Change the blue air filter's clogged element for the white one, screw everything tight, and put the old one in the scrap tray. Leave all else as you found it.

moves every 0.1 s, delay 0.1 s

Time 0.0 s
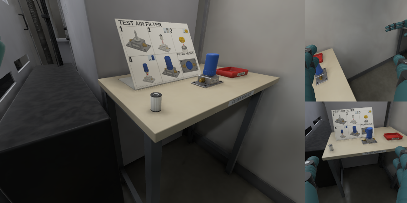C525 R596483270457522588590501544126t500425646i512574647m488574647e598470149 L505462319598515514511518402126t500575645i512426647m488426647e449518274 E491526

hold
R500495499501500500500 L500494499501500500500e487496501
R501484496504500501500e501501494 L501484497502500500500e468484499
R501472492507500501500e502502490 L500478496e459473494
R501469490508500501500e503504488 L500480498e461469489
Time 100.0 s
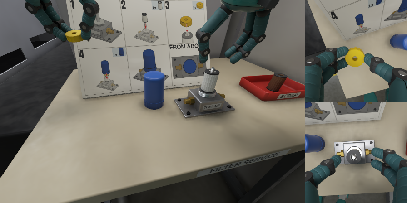C536 R536520321494595530598500520052t500465645i512534647m488534646e606481273 L464512322498597523599505487025t500521645i512479646m488479646e397473278 E500535

R536485510501508499500 L551505501495493498500
R544489512501510499500 L552505501496493498500e546500517
R547491512502511500500 L551506501496493498500e546498514
R547491512502511500500 L551505501495493498500
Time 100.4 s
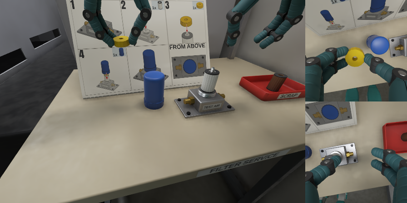C536 R553514326499595532600499507052t500465645i512534647m488534646e614475268 L487514322499599515600502497025t500521645i512479647m488479646e418475287 E500535

R548491512502511500500 L551506500495494499500
R548491513502511500500 L550505501495494499500t500490497i500508498m500509497
R547492512502511499500 L550505501495493498500t500488496i500509498m500510497
R547491512503511499500 L550506501496493498500t500487495i500510497
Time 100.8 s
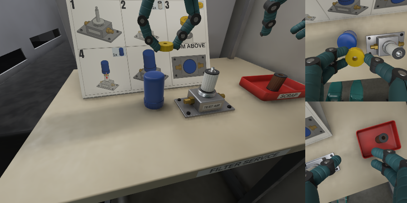C536 R574510331504594534599499490052t500465645i512534647m488534646e622471259 L509517323499600506600500508025t500521645i512479647m488479646e440474290 E500535

R544491512503510500500 L545507501497494499500t500486495i500511497m500512496
R540493510502509500500 L539509500497496500500
R531495508502507500500 L530510500498497500500
R520496505502505500500 L520510501
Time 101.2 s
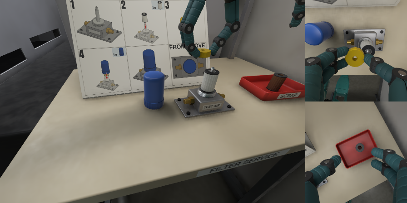C536 R593507336509593536597500475052t500465645i512534647m488534646e627468253 L528520322499600500599501516024t500521645i512480647m488479646e462473287 E500535

R511497503 L512508501
L507506500500500499500
L504504500
hold
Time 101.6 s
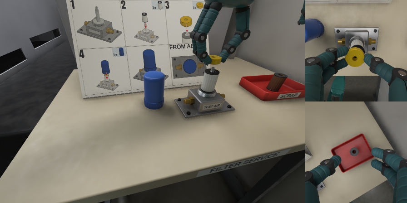C536 R597506337510592537596500472052t500465645i512534647m488534646e628467252 L534524323500600500599500516024t500521645i512480647m488479646e470473285 E500535

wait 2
L500500500
L501501499
L501502499
L501503499
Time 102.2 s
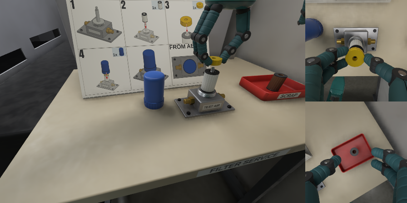C536 R597506337510592537596500472052t500465645i512534647m488534646e628467252 L534524322500600500599500516024t500521645i512480647m488479646e470474285 E500535

L501504499
L501505499
L501505499
L501506500
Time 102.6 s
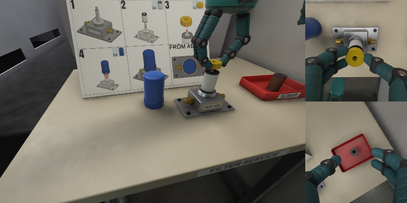C536 R597506337510592537596500472052t500465645i512534647m488534646e628467252 L534526322500600500599500516024t500521645i512480647m488479646e470475285 E500535

L500505500
L500504500
hold
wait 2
L499502499500522500500e498497502
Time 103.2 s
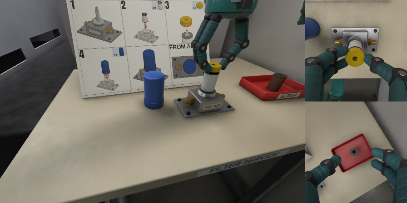C536 R597506337510592537596500472052t500465645i512534647m488534646e628467252 L534528322500600500599500516024t500521645i512480647m488479646e470476284 E500535

L499502499500545500500
L498501500500553500500
L498501500500553500500
L497502500500554500500t500485495i500511496m500510497
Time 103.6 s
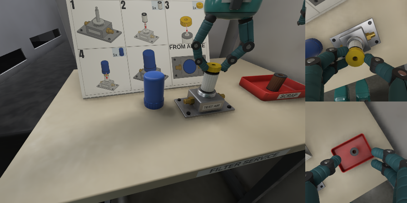C536 R597506337510592537596500472052t500465645i512534647m488534646e628467252 L534528322500600500593500464024t500521645i512480647m488480645e470474285 E500535

L497502500500554500500e497496502
L497502501500553501500
L497502501501554501500
L497502502500553500500
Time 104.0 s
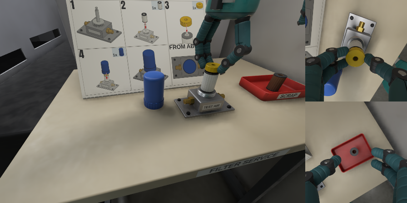C536 R597506337510592537596500472052t500465645i512534647m488534646e628467252 L534528322500600500538500407024t500521645i512480646m488480645e469473285 E500535

L497502502500554500500
L497502503501553501500
L497502503501554501500e499495501
L498502504500553501500
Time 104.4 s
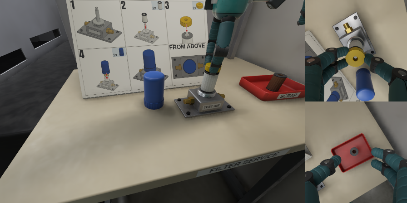C536 R597506337510592537596500472052t500465645i512534647m488534646e628467252 L534528322500600500459500409024t500521645i512480646m488480645e469473285 E500535

L498502504500553500500
L498502504500554500500
L499502504501554500500
L500502504501553500500
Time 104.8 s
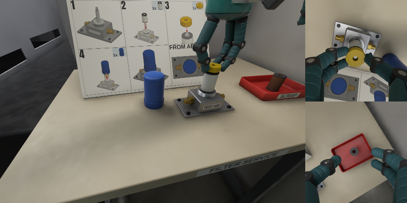C536 R597506337510592537596500472052t500465645i512534647m488534646e628467252 L534528322500600500406500467024t500521645i512480646m488480645e469471286 E500535

L500502504501553500500e501496500
L500502504501553500500e502495501
L501502504500553500500e502498500
L501502503500553500500e502499500
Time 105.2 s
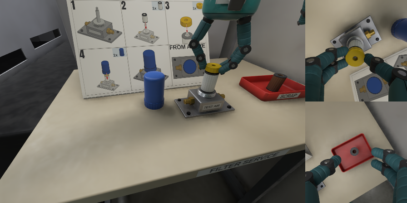C536 R597506337511592537596500472052t500465645i512534647m488534646e628467252 L534528322500600500411500546024t500521645i512480646m488480645e469470286 E500535

L502502503501554500500
L502502502501554500500
L502502501501553500500
L502502501500554500500
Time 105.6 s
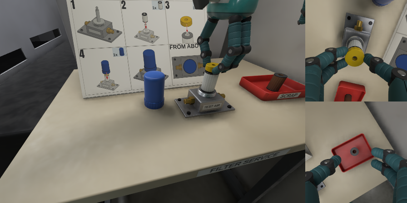C536 R597506337511592537596500472052t500465645i512534647m488534646e628467252 L534528323500600500471500596024t500520645i512479646m488479646e470469285 E500535

L502502500500554500500
L501502499500554500500e499497501
L501502499500551500500t500490496i500509497m500509497
L501502499500536500500t500496499i500503499m500503499
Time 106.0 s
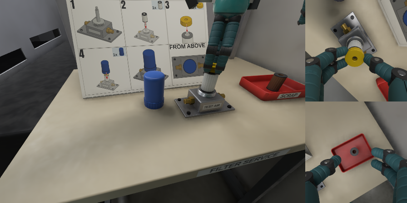C536 R597506337510592537596500472052t500465645i512534647m488534646e628467252 L534528323500600500558500581024t500520645i512479646m488479646e470469285 E500535

L500502499500520500500t500501500i500499500m500499500
L500502500500510500500t500502500i500498500m500498500
Lt500503500i500497500m500497500
Lt500504500i500496500m500496500
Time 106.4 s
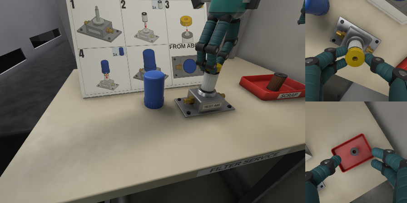C536 R597506337510592537596500472052t500465645i512534647m488534646e628467252 L534528322499600500578500562029t500523645i512477646m488477646e470469285 E500535

Lt500505500i500496500m500495500
Lm500497500
L500500500500486499500
L500500500500464499500t500501500m500500501
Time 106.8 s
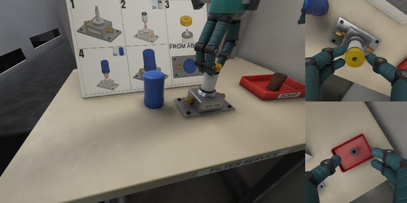C536 R597506337510592537596500472052t500465645i512534647m488534646e628467252 L534528322499600500579500562037t500527645i512473646m488473646e470469285 E500535

L500500500500451500500
L500500500500448500500e501499499
L499500500499447500500
L499500500499447500500
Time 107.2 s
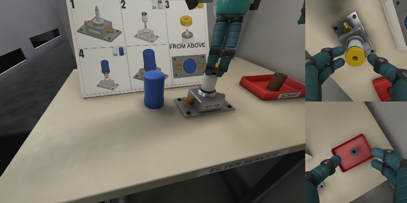C536 R597506337510592537596500472052t500465645i512534647m488534646e628467252 L534528322500600501514499599038t500528645i512473646m488473647e470469285 E500535

L500501500500447500500
L500500500500447500500e500499501
L500500500500447500500
L499500500500448500500
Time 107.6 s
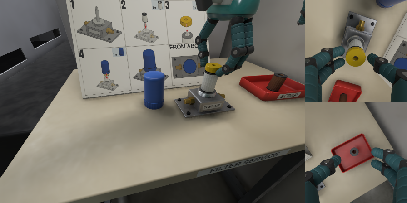C536 R597506337510592537596500472052t500465645i512534647m488534646e628467252 L534528322500600500437500578038t500528645i512473646m488473647e469470285 E500535

L500500500499448500500
L500500501499447500500
L500500500500447500500
L500500500500447500500e498499501
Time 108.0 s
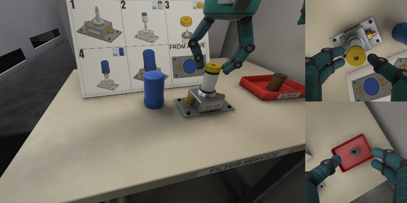C536 R597506337510592537596500472052t500465645i512534647m488534646e628467252 L534528323500600500402500519038t500528645i512473646m488473647e470471285 E500535

L499500500500447500500
L499500500500448500500
L500500500500447500500
L500500500500447500500
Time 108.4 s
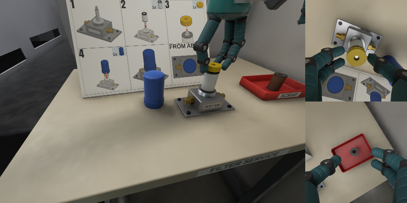C536 R597506337510592537596500472052t500465645i512534647m488534646e628467252 L534528323500600500419500442038t500528645i512473646m488473647e469471286 E500535

L500500500500447500500
L500500500500447500500m500501500e500500500
L500500500500447500500t500498500i500501500m500502500
L500500501500447499500t500493499i500505499m500506499
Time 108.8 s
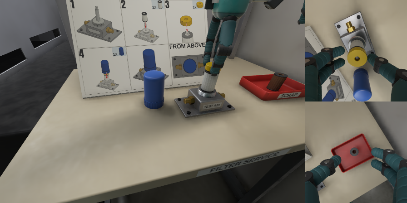C536 R597506337510592537596500472052t500465645i512534647m488534646e628467252 L534528322499600500486500401038t500528645i512473646m488473647e470472285 E500535

L500500500500448499500t500501500i500504500m500505500
L499500500500447500500i500504500m500505500e500500499
L499500501500461500500i500503500m500504500
L500500501500483500500i500504500m500504500
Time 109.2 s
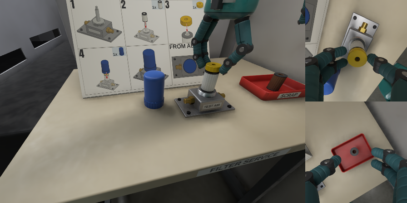C536 R597506337510592537596500472052t500465645i512534647m488534646e628467252 L534528323500600500563500422034t500528645i512477646m488478647e469473285 E500535

Li500504500
Li500499500m500500501
Lt500494499i500502499m500504499
L500500500500507500500t500487497i500507498m500509497
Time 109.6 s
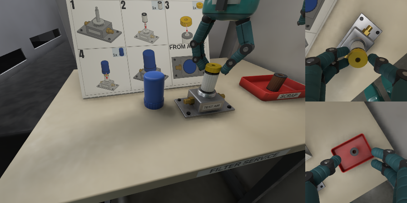C536 R597506337510592537596500472052t500465645i512534647m488534646e628467252 L534528323500600500574500432030t500528645i512480646m488481647e469473285 E500535

L500500500500526500500t500484496i500511497m500512496
L500500500500544500500t500487496i500507498m500510496
L499500500500551500500t500487496i500507498m500512496
L499500500500552500500t500485496i500508498m500513496
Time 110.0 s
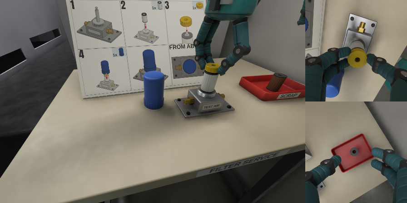C536 R597506337510592537596500472052t500465645i512534647m488534646e628467252 L534528323500600500535500406025t500525645i512484645m488483646e469473285 E500535

L499500500500553501500t500485495
L498500500501552501500e498495502
L498500501500552500500i500509497m500513495
L497500501500552500500
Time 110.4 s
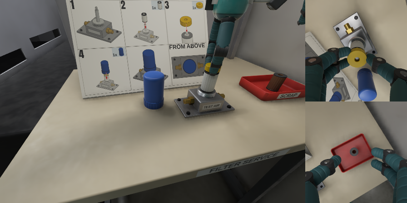C535 R598503337511592537595500470052t500465645i512534647m488534646e627464251 L535525324500600500455500411025t500525645i512483646m488483647e469469288 E500535

L497500501500552500500
L497500502500552501500
L497500502501552501500e500495500
L497500502501552500500
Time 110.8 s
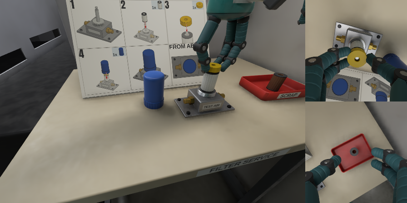C535 R598502337511592537595500470052t500465645i512534647m488534646e627463252 L535525324500600500405500470024t500524645i512483646m488483647e469468288 E500535

L497500503500552500500
L497500503500552501500
L498500503501552501500
L498500504501552500500
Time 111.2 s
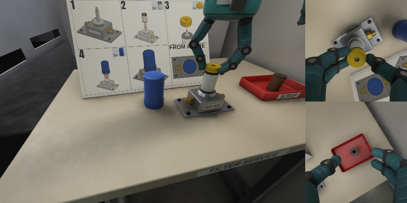C536 R597506337510592537596500472052t500465645i512534647m488534646e628467252 L534528322500600500416500554024t500524645i512483646m488482647e469471285 E500535

L498500504501552500500e498496501
L498500504501552500500e499495501
L499500504501552500500e500497501
L499500503501552500500t500487496i500511496m500515495e500498501
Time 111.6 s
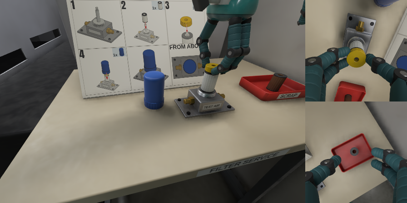C536 R597506337510592537596500472052t500465645i512534647m488534646e628467252 L534528322500600500470500596024t500523645i512482646m488481647e469470286 E500535

L499500503501552500500
L500500503501552500500
L500500503501552500500
L500500503500547500500t500492498i500508498m500511497
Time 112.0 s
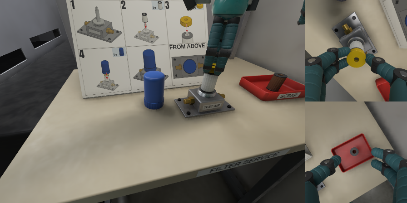C536 R597506337510592537596500472052t500465645i512534647m488534646e628467252 L534528322500600500548500588024t500523645i512482646m488481647e469470286 E500535

L500500502500532500500t500498499i500502499m500503499
L500500502501517500500t500501500i500499500m500499500
L500501502501507500500t500502500i500497500m500498500
Lt500503500i500497500m500497500
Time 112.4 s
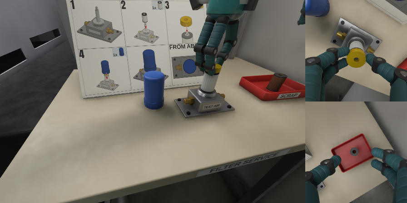C536 R597506337510592537596500472052t500465645i512534647m488534646e628467252 L534528322500600500580500561028t500525645i512481646m488479647e469470286 E500535

Lt500505500i500494500m500494500
Lt500503500i500494500m500492499
Lt500501500m500494499
L500500500500484500500i500497500m500498499e499497501
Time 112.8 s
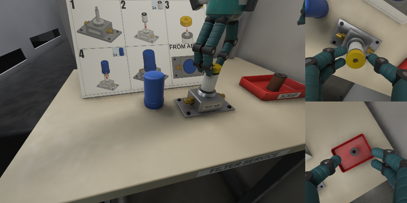C536 R597506337510592537596500472052t500465645i512534647m488534646e628467252 L534528323500600500580500560038t500529645i512475646m488473647e469470285 E500535

L500500500500461500500i500498501
L500499500500449499500m500501500
L500499499500447499500
L500500500499446500500
